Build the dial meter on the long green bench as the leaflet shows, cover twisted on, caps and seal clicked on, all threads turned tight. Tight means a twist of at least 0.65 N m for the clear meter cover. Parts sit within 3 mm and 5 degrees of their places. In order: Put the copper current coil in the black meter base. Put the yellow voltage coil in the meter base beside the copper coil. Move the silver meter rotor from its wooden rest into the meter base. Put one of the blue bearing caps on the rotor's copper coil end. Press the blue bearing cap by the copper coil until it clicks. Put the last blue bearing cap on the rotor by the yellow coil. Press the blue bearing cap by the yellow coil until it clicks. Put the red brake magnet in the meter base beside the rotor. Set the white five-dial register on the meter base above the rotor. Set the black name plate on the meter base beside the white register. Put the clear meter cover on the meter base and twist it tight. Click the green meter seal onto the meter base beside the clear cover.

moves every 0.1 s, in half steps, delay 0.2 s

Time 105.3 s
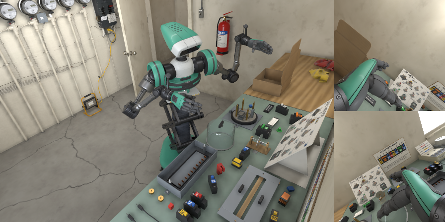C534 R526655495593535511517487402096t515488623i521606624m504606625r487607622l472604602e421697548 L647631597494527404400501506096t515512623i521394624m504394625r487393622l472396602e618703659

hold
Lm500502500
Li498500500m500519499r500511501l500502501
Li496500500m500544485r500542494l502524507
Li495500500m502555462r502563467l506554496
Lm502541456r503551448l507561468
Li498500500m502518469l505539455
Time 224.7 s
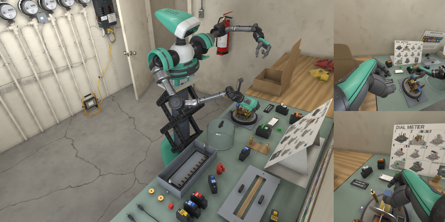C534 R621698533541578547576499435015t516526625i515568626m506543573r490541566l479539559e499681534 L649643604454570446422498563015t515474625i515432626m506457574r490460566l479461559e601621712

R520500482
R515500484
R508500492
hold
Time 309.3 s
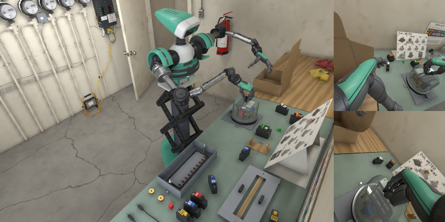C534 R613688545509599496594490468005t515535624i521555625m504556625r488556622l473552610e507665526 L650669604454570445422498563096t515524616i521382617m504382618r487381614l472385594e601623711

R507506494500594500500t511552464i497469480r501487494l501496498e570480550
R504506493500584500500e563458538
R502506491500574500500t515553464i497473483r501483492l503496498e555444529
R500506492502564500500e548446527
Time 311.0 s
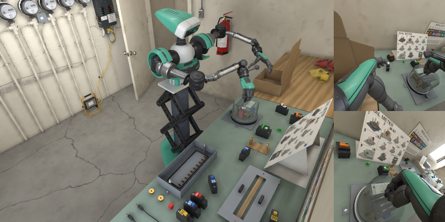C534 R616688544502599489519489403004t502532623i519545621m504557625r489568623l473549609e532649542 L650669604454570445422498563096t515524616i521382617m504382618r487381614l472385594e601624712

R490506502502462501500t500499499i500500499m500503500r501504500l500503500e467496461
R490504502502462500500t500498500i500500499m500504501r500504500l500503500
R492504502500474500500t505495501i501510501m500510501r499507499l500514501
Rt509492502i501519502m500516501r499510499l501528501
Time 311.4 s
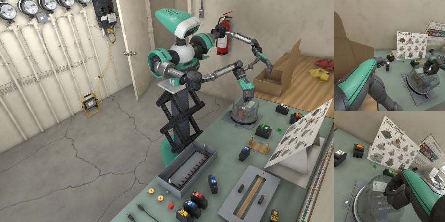C534 R615688544504599490544489411010t502529622i520550622m504558625r490571623l473549608e526644534 L650669604454570445422498563096t515524616i521382617m504382618r487381614l472385594e601623711

Rt511492502i501524502m500519500r498508499l501528501
Rt511493502i500516502m500508500r499504500l503520499
Rt512493502i500505501m500500499r499499500l500505500
Rt512494501i500498500m500496500r499496500l499499501 Li500501501m500501501
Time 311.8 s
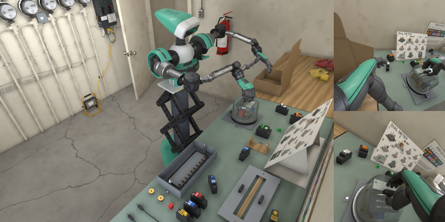C534 R614688544505599490550489414034t507525623i521572625m504576625r488581622l473575609e523644531 L649668604454570445422498563096t515524616i521382617m504382618r487381614l472385594e601624712

Rt512494501r499495500l498496501 Lt500497502i498503503m500512503r500508503l500501501
Ri500499500r500495500 Lt502494505i496508505m500551493r500543502l501520511
Rt508496501r500496500 Lt501490507i495510506m501568470r501572477l504556507
Lt502491505i496509504m502555456r502563456l507572479
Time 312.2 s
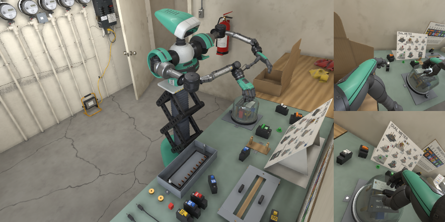C534 R614688544505599491551489414036t516521624i521572625m504573625r487577622l473576609e523644531 L650669604454570445422498563096t515523617i520384618m504390620r487387616l472386595e601624711

Rt505496501 Lt498493503m502525469r501534456l505551457
Lm501506487l502520461
Rt502497500 Lm501502493r501502492l501503483
Rt501497500 Lt500499500r501500494l501500494
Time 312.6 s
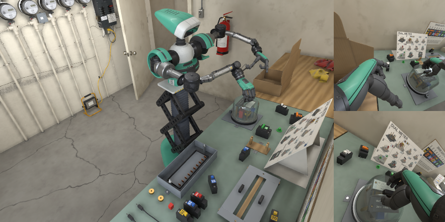C534 R614688544505599491551490415037t519520625i521572625m504573625r487574622l472575609e523644531 L650669604454570445422498563074t516513623i515394623m506456580r489459574l478461571e601624712

Rt500498500 Ll500499497
Lm500500499l500499497
Rt499499501
Rt498499501
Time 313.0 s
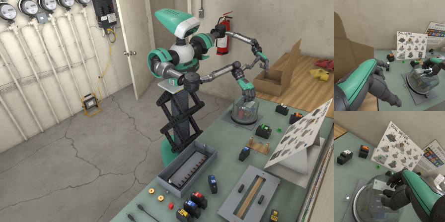C534 R615688544505599491551490414037t519520624i521572625m504573625r487573622l472575609e523644531 L650669604454570445422498563071t515512623i515394623m507457574r490460567l478461560e601624712

hold
R500506498t497499500 L501500498t500492501i500510502
R498500499 L502506485t500486501i500515502
R497490497t496499500 L504512468501500498500t499483501i500517501
R492472492 L506522443503500497500t499486500i500513500
R483454484501500496500t499501500 L510528419505500497500t500486500i500513500
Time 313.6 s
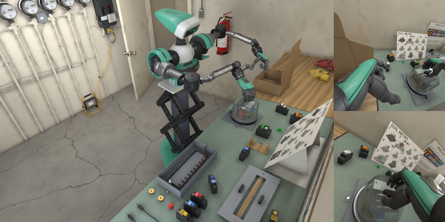C534 R614688544505599491551490414037t516520625i521572625m504573625r487573622l472575609e523644531 L650669602454570445422498563055t516502624i515406625m506457574r490460567l478461559e602624711

R467444469506500490500 L513538396507500494500t500487500i500513500
R449442453511500487500 L517542380507500494500t500488500i500513500
R426448434515500484500e402492432 L519544371506500492500t500490500i500512500
R410456422517500479500e373500429 L521544369508500492500t500492500i500504500
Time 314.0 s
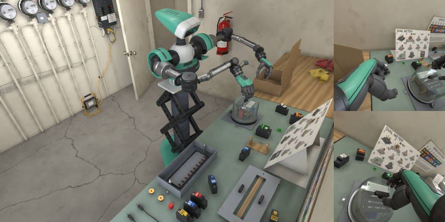C534 R610678540509599493550489414037t514521625i521572625m504572625r487573622l472575609e519642526 L652676585456573448423498564030t515485624i515423625m506457574r490460567l478461559e612629702

R400462416517500479500e354506438 L523544370508500492500t500494500i500504500
R395468417517500479500e346512454 L523544372508498492500t500499500i500504500r500500499
R391476420518500481500e340508470 L525544372508498492500i500502500e529538369
R389480421516500482500e336504488 L526544374508500492500t500499500i500501500
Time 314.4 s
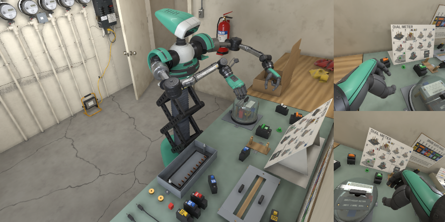C534 R592670526523597504549492413037t514521625i521572625m504572625r487573622l472575609e495642513 L656686559458578453424498564017t515475624i515431625m506457574r490460567l478461559e625643680

R388484423514498482500e335498507 L526544376508500490500t501492499i501506499m500500499r500500499l500500499
R386488426514498482500e335488525 L525544380508500490500t501500500i500501500m499500500r499500500l501500500
R383494428515498484500e340478543 L523546393508498490500t500495499i500506499m500500499r500500499
R381494431515500484500e350468559 L521548412508498492500t499502501i499497501m500500501r500500501l500500501
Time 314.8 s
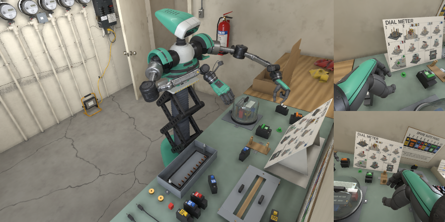C534 R570666511536592515549494413037t514521625i521572625m504572625r487573622l472575609e462643510 L661695534462582457424498565011t515472624i516435625m506457574r490460565l478461559e628650652

R379498436515500484500 L515548438506498492500
R378502440513498484500 L511542462t500502501
R379504444513498484500 L508534483i500499500
R382506447513498484500 L505524497
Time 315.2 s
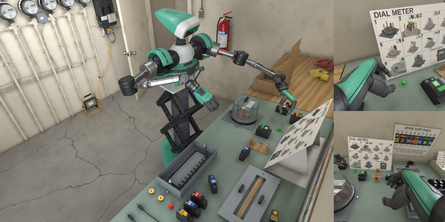C534 R547665498547585524549497413037t514521625i521572625m504572625r487573622l472575609e432637522 L664705518465586462424498565013t515473625i515433626m506457574r490460566l478461560e623653628

R385510453513500484500 L502514501
R388512456511500487500e451472568
R402510465510498489500e466492552
R421508473508498490500
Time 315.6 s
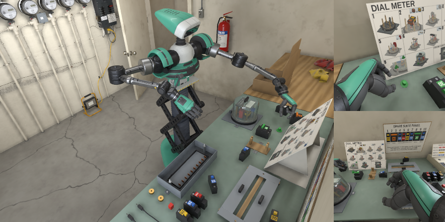C534 R523666489556577531549498413037t514521625i521572625m504572625r487573622l472575609e414627539 L665710517466586461423499564014t515474625i515433626m506457574r490460566l478461560e620655623

R444508483
R464504488503498497500
R483502496
R494500500
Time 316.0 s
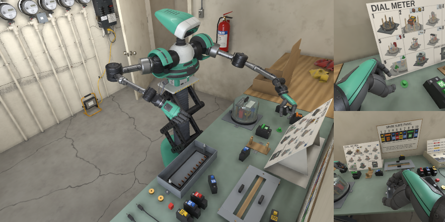C534 R508667484561572534550499413037t514521625i521572625m504572625r487573622l472575609e408626548 L665710517466586461423499564014t515474625i515433626m506457574r490460566l478461560e620655623

R500500502500500500500
hold
hold
hold
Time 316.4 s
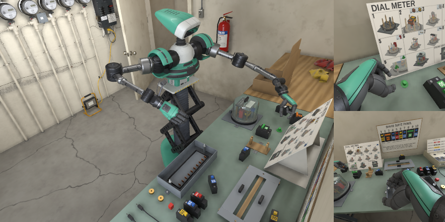C534 R507667483561571535550499414037t514521625i521572625m504572625r487573622l472575609e408626548 L665710517466586461423499564014t515474625i515433626m506457574r490460566l478461560e620655623

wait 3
R502500500
hold
R500500500
hold
hold
L494506493
L488516486
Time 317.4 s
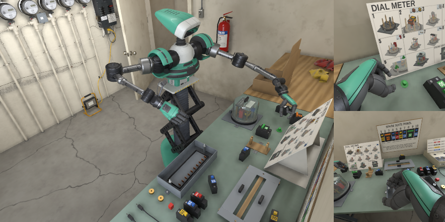C534 R507668483561571535550499414037t514521625i521572625m504572625r487573622l472575609e408626548 L665710517466586461423499564014t515474625i515433626m506457574r490460566l478461560e620655623

L478530479
L472540472
L469546467501502498500
L471546466
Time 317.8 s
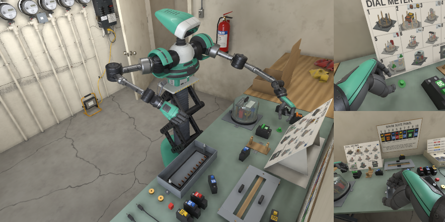C534 R507668483561571535550499414037t514521625i521572625m504572625r487573622l472575609e408626548 L662714514466586461423499564014t515474625i515433626m506457574r490460566l478461560e618656621

L477540475
L483530484
L492518492
L495512495
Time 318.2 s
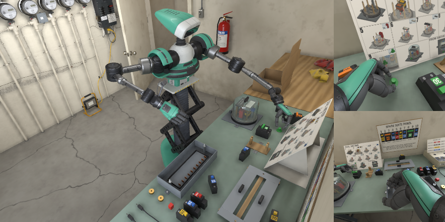C534 R507668483561571535550499414037t514521625i521572625m504572625r487573622l472575609e408626548 L657723508467586462424499565014t515474625i515433626m506457574r490460566l478461560e612659612

L500506498
hold
hold
hold
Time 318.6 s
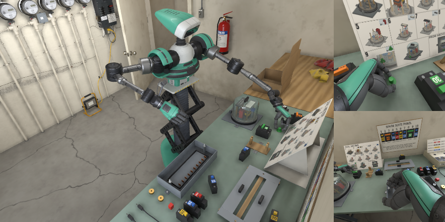C534 R507668483561571535550499414037t514521625i521572625m504572625r487573622l472575609e408626548 L656725507467586462424499565014t515474625i515433626m506457574r490460566l478461560e609660609

hold
hold
hold
L502498500
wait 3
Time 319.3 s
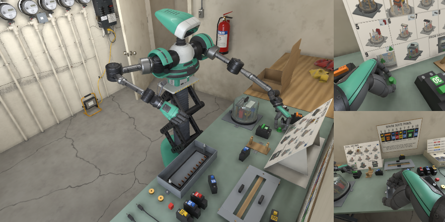C534 R507668483561571535550499414037t514521625i521572625m504572625r487573622l472575609e408626548 L656725507467587462424499565014t515474625i515433626m506457574r490460566l478461560e609660609

Lt500494500i500506500
hold
Lt500494500i500506500
Lt500494500i501507500
Lt500495500i501506500
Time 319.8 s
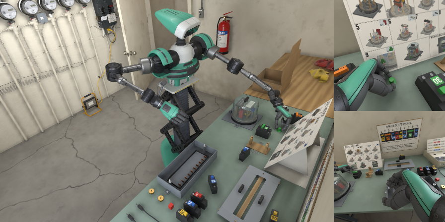C534 R507668483561571535550499414037t514521625i521572625m504572625r487573622l472575609e408626548 L656725507467586462424499565008t515470625i515437626m506457574r490460566l478461560e608660608

Lt500496498i501505498r500500499
Lt501490496i502510496m500500497r500500497l501500498
Lt501485494i502514494
Lm500500497r500500497l501500497
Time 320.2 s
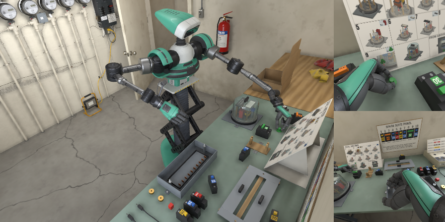C534 R507668483561571535550499414037t514521625i521572625m504572625r487573622l472575609e408626548 L656725507467586462424499565004t515467625i516440626m506457574r490460566l478461560e608660608

Lt501485495i502514495m500500497r500500497
Lm500500497r500500497l501500497
Lm500500497r500500497
hold
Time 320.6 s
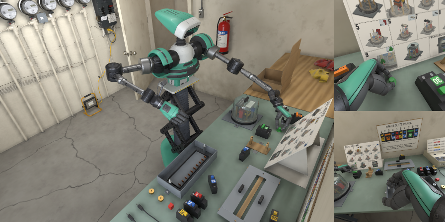C534 R507668483561571535550499414037t514521625i521572625m504572625r487573622l472575609e408626548 L656725507467586462424499565003t515466624i516441625m506456571r490460562l479461557e608660608

L500498500m500500497r500500497l500500498
L500492500
L500480502
L500460502t502485496m500500497r499499498l500499498
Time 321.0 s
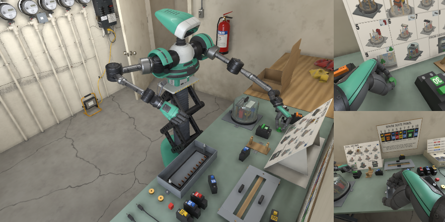C534 R507668483561571535550499414037t514521625i521572625m504572625r487573622l472575609e408626548 L656725507467586462424499565003t515466624i516441625m507456567r491460559l479460554e608660608

L500442502
L499420502e535468534
L499406502m500499498r500498499l500499499e535460532
L500406500e529458524
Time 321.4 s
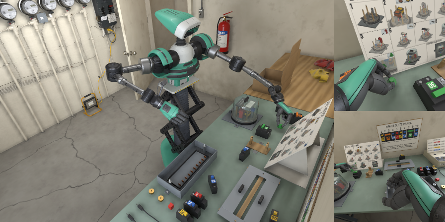C534 R507668483561571535550499414037t514521625i521572625m504572625r487573622l472575609e408626548 L656716507467586462424499565003t515466624i516441625m507456564r490460557l479460552e613658613

L500420500500500502500
L500440500
L500460500
L500484500
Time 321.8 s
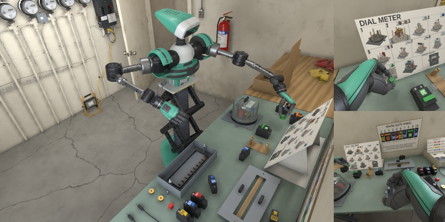C534 R507668483561571535550499414037t514521625i521572625m504572625r487573622l472575609e408626548 L656699507467586462424499565003t515466625i516441625m507455563r490458556l478459551e619650618

hold
L500498500
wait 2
B498498505
B493492518
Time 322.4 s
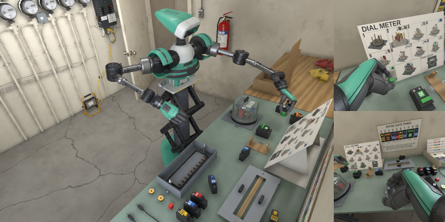C534 R507668483561571535550499414037t514521625i521572625m504572625r487573622l472575609e408626548 L656695507466586462424499565003t515466625i516441625m507455562r490458556l478459551e620648619

B487483537
B481475553
B478470563
B477470565
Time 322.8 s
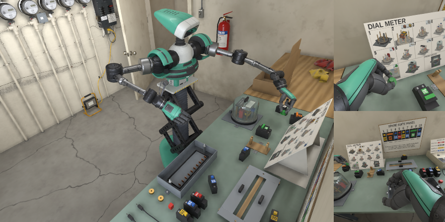C534 R511668483559571538554500416037t514521625i521572625m504572625r487573622l472575609e408626543 L659696514468586461421498561003t515466625i516441625m507455562r490458556l478459551e616648624

B479473559
B484480545
B491488526
hold
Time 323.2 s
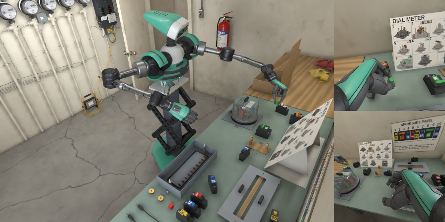C534 R519668484552571548568499427037t514521625i521572625m504572625r487573622l472575609e409626525 L659694540476586456411499546003t515466625i516441625m507455562r490458556l478459551e600648641

hold
hold
hold
hold
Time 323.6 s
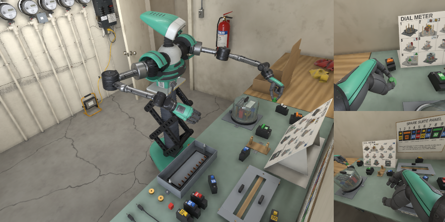C534 R522668484549571550572499430037t514521625i521572625m504572625r487573622l472575609e410626521 L660695547478586455409499542003t515466625i516441625m507455562r490458556l478459551e595648645

hold
hold
hold
hold
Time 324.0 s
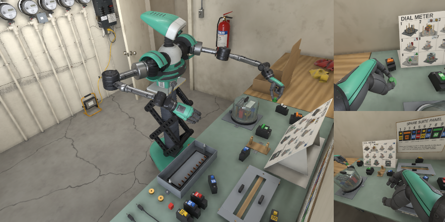C534 R522668485550571550571499430037t514521625i521572625m504572625r487573622l472575609e410626521 L660695547478586455409499542003t515466625i516441625m507455562r490458556l478459551e595648645

L492496508500494500500
L478494518500486500500
L459494535500476500500
L441496552500470500500
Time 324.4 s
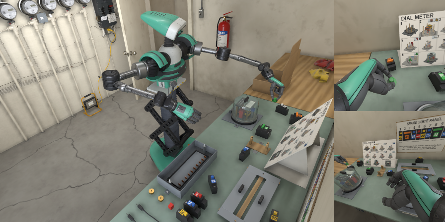C534 R522668485549571550571499430037t514521625i521572625m504572625r487573622l472575609e410626521 L659695547478586454409499541003t515466625i516441625m507455562r490458556l478459551e595648646

L424498567500466500500
L412500576500466502500
L402504578500466502500e488500592
L399508573500468502500e487498578
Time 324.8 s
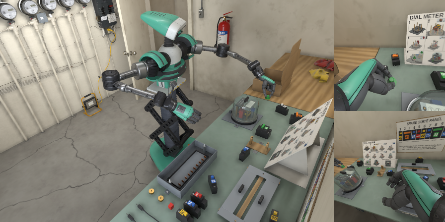C534 R522668485549571550571499430037t514521625i521572625m504572625r487573622l472575609e410626521 L649694557488586451403499523003t515466625i516441625m507455562r490458556l478459551e597648664

L394514564500470502500e486504557
L390518553500470502500e488512536
L387520533502470501500e494520508
L386526514502472501500e499528473
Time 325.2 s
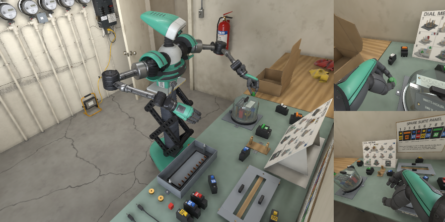C534 R522668485549571550572499430037t514521625i521572625m504572625r487573622l472575609e410626521 L629695571499586449400499500003t515466625i516441625m507455562r490458556l478459551e595648681

L392528488502474501500e504536441
L400532470502476501500e504544417
L414532454502480501500e500546401
L429534448502484500500e492542403
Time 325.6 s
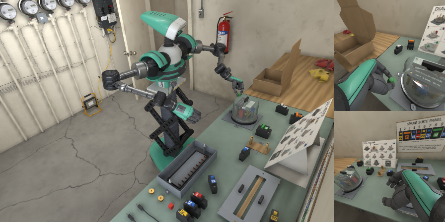C534 R522668485549571550571499430037t514521625i521572625m504572625r487573622l472575609e410626521 L607699575509586450402499480003t515466625i516441625m507455562r490458556l478459551e594653678

L449532453500490500500e488534420
L464528464500494500500e488524443
L481524480
L491514490500498500500t503485495r500499500
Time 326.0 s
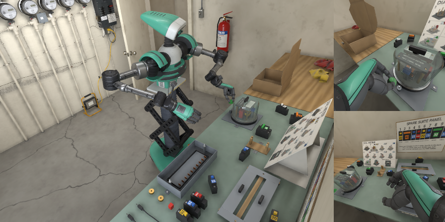C534 R522668484549571550571499430037t514521625i521572625m504572625r487573622l472575609e410626521 L592706566515587452405499469003t515466625i516441625m507455562r490458556l478459551e593661659

L498510499
hold
L500500500
hold
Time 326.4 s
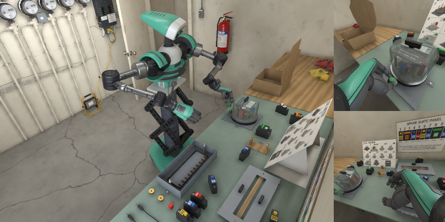C534 R522668485549571550571499430037t514521625i521572625m504572625r487573622l472575609e410626521 L590710563516587453406499467003t516466625i516441625m507455562r490457556l478459551e591664655

hold
hold
hold
L502500500
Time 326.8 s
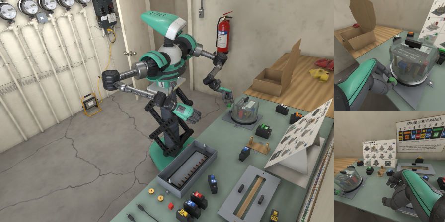C534 R522668485549571550571499430037t514521625i521572625m504572625r487573622l472575609e410626521 L590710563515587453406499467003t517466625i516441625m507455562r490457556l478459551e591664655

L503502497t500485495
L507506494
L511508493
L510510491502500501500
L510508491
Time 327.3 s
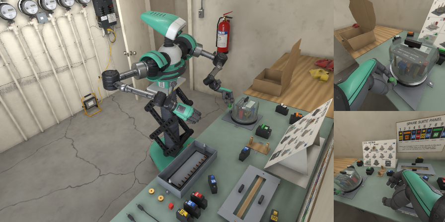C534 R522668485549571550571499430037t514521625i521572625m504572625r487573622l472575609e410626521 L590710563515587453406499467003t517466625i516441625m507455562r490457556l478459551e591664655

L508506492
L505504497
hold
hold
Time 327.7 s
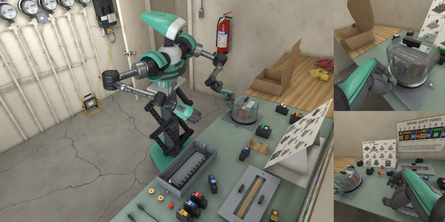C534 R522668485549571550571499430037t514521625i521572625m504572625r487573622l472575609e410626521 L592712561515587454406499467003t516466625i516441625m507455562r490457556l478459551e591665654

hold
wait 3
Lt499486495
hold
hold
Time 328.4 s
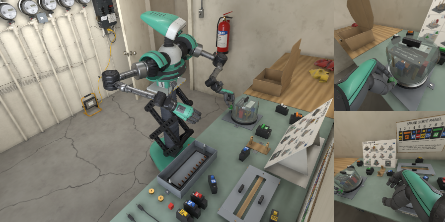C534 R522668485549571550571499430037t514521625i521572625m504572625r487573622l472575609e410626521 L593713561515587454406499467003t516466625i516441625m507455562r490457556l478459551e591665654

L500500500
L500502498
L500506498
L500510500498500499500
